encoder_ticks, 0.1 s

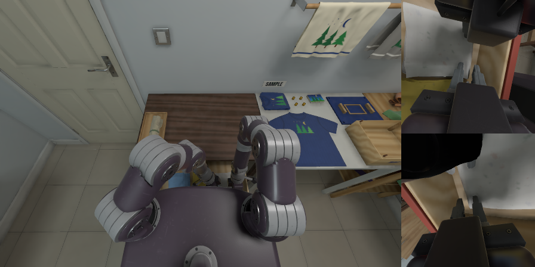R joints -1 59 57 79 -19 5 -70, 215 -194 694, -34 -3 -94, 94 1 -34, 22. L joints -40 55 79 39 87 34 -128, 218 -106 701, -30 -48 -83, -94 -1 35, 22. Torso joints 771. Base. Head 0 57. Camera 12 -1 1633, 54 0 -84, 0 -100 0
2039,2721,2693,2947,1826,2106,1248,22,1594,2675,2943,2486,3034,2435,587,22,771,0,0,2048,2049,2700

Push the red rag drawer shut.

2040,2690,2716,2957,1814,2105,1260,22,1587,2645,2961,2500,3042,2434,585,22,771,0,0,2048,2050,2700
